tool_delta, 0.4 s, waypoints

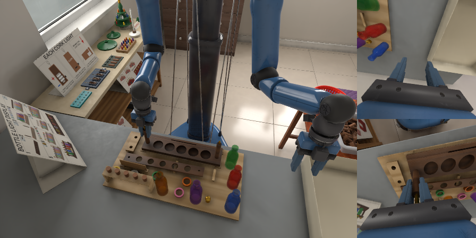R -166 752 604, -3 99 -13, 97 0 -26, 19. L 378 613 343, -5 98 -20, 97 0 -26, 50. Base. Camera 855, -2 74 67, 100 3 0

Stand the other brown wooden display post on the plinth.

R501500503500500500515 B500500500
